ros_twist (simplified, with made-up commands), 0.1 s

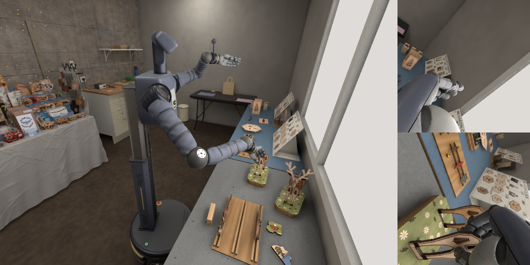R 642 -119 129, 56 -13 -82, 22 98 -1, 0, tips 17 43 121, 22 59 123, 5 58 122, -12 65 122, -28 67 109. L 514 292 669, 96 -25 -14, -25 -97 0, 96, tips 15 12 123, 21 -106 124, 4 -106 125, -13 -107 122, -28 -104 102. Base. Camera 300 -1036 744, -2 90 -43, 100 4 3

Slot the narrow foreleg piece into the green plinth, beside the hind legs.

right_twist: {linear: {x: -0.010, y: -0.022, z: 0.002}, angular: {x: 0.09, y: -0.04, z: -0.03}}
right_gripper: {position: 0.000}
right_thumb: {thumb_x: 0.000, thumb_y: 0.000, thumb_z: 0.000}
right_index: {index_x: 0.000, index_y: 0.000, index_z: 0.000}
right_middle: {middle_x: 0.000, middle_y: 0.000, middle_z: 0.000}
right_ring: {ring_x: 0.000, ring_y: 0.000, ring_z: 0.000}
right_little: {little_x: 0.000, little_y: 0.000, little_z: 0.000}
left_twist: {linear: {x: 0.000, y: 0.000, z: 0.000}, angular: {x: 0.00, y: 0.00, z: 0.00}}
left_gripper: {position: 0.096}
left_thumb: {thumb_x: 0.000, thumb_y: 0.000, thumb_z: 0.000}
left_index: {index_x: 0.000, index_y: 0.000, index_z: 0.000}
left_middle: {middle_x: 0.000, middle_y: 0.000, middle_z: 0.000}
left_ring: {ring_x: 0.000, ring_y: 0.000, ring_z: 0.000}
left_little: {little_x: 0.000, little_y: 0.000, little_z: 0.000}
cmd_vel: {linear: {x: 0.000, y: 0.000}, angular: {z: 0.00}}
